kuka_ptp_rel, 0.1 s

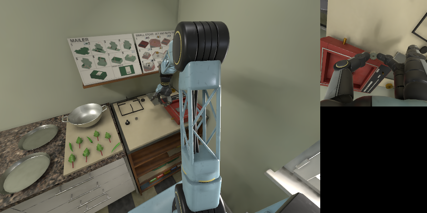R joints 19 23 1 102 1 51 -42, 687 -199 143, 8 0 -100, 92 40 7, 18, tips 0 -22 175, 30 102 174, 0 19 177, -30 99 175. Torso joints 471. Camera 17 165 724, 70 -35 -63, -45 -89 0

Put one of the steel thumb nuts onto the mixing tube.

PTP_REL {A1 1.10, A2 -0.06, A3 -1.10, A4 0.46, A5 0.96, A6 -0.53, A7 1.80}
GRIP(3.1)
